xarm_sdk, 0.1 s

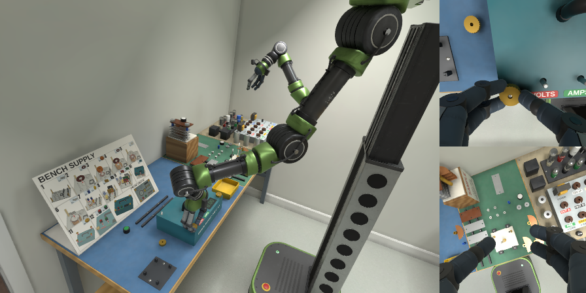R 534 -266 1243, 37 -4 -93, -26 -96 -6, 42, tips 0 -30 145, 12 29 147, -12 29 146. L 437 488 894, 0 4 -100, -17 -98 -3, 12, tips 0 14 144, 12 -15 146, -12 -15 146. Base. Camera 123 1056 1556, 35 -82 -46, -90 -44 9
right.set_servo_cartesian([534.0, -265.6, 1242.9, -176.2, -21.6, -16.3])
right.set_gripper_position(281)
right.move_thumb(0.0, -29.9, 145.3)
right.move_index(11.5, 29.0, 146.9)
right.move_middle(-11.5, 28.9, 146.4)
left.set_servo_cartesian([436.8, 487.9, 893.9, -178.0, 0.3, -9.7])
left.set_gripper_position(84)
left.move_thumb(0.0, 14.4, 143.7)
left.move_index(11.5, -15.4, 145.8)
left.move_middle(-11.5, -14.9, 145.8)
base.move(0.0, 0.0, 0.0)

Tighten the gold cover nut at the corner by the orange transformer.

right.set_servo_cartesian([534.3, -265.4, 1242.8, -176.2, -21.6, -16.3])
right.move_thumb(0.0, -30.1, 145.3)
right.move_index(11.5, 28.7, 146.9)
right.move_middle(-11.5, 28.6, 146.2)
left.set_servo_cartesian([436.5, 488.2, 894.0, -178.2, -0.1, -17.7])
left.set_gripper_position(0)
left.move_thumb(0.0, -15.9, 125.6)
left.move_index(11.5, 11.9, 132.2)
left.move_middle(-11.5, 12.2, 132.2)
